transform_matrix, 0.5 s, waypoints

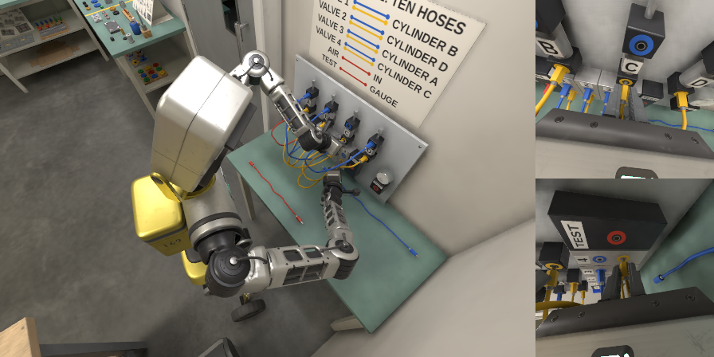R 570 97 100, 62 75 -22, 9 -35 -93, 14. L 567 127 225, 76 19 -62, 25 -97 0, 15. Base. Camera 110 -379 986, 16 51 -84, 93 -37 -5
right matrix: 0.781 0.092 0.618 0.570 -0.556 -0.350 0.754 0.097 0.286 -0.932 -0.222 0.100; gripper: 0.014
left matrix: 0.601 0.247 0.760 0.567 0.153 -0.969 0.193 0.127 0.784 0.000 -0.620 0.225; gripper: 0.015
base: 0.000 0.000 0.000

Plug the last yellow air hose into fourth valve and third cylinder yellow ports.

right matrix: 0.779 0.088 0.621 0.594 -0.560 -0.350 0.751 0.099 0.283 -0.933 -0.224 0.102; gripper: 0.000
left matrix: 0.596 0.246 0.765 0.588 0.153 -0.969 0.192 0.135 0.789 0.003 -0.615 0.226; gripper: 0.000
